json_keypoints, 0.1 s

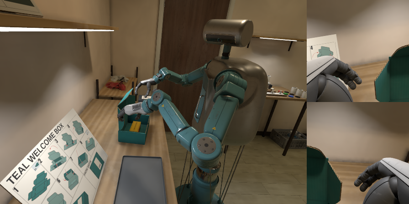R 514 -133 199, 20 52 -83, 97 -24 8, 58, tips 15 10 124, 21 83 125, 4 83 125. L 480 226 200, 30 -47 -83, -90 -42 -9, 57, tips 15 -11 125, 21 -83 125, 4 -83 125. Base. Camera 245 977 611, 15 -92 -38, -98 -19 7
{"right": {"points": [490.2, -195.5, 298.7, 476.6, -124.2, 195.6, 551.6, -142.8, 202.0], "thumb": [15.1, 10.4, 124.2], "index": [20.7, 82.9, 125.4], "middle": [3.7, 83.0, 125.1]}, "left": {"points": [444.7, 282.8, 299.2, 445.6, 210.1, 196.3, 515.1, 242.4, 202.9], "thumb": [15.0, -11.0, 124.5], "index": [21.2, -82.8, 125.3], "middle": [4.1, -83.0, 125.3]}, "base": [0.0, 0.0, 0.000]}

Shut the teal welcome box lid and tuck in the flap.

{"right": {"points": [505.2, -199.6, 302.5, 481.7, -137.3, 195.4, 558.4, -144.6, 202.3], "thumb": [15.3, 10.5, 124.3], "index": [21.4, 83.6, 124.7], "middle": [3.9, 83.4, 124.7]}, "left": {"points": [459.6, 289.8, 302.9, 448.4, 224.2, 196.0, 521.6, 245.1, 202.8], "thumb": [15.0, -10.4, 124.5], "index": [21.3, -83.0, 125.2], "middle": [4.2, -82.8, 125.1]}, "base": [-0.1, 0.1, 0.000]}
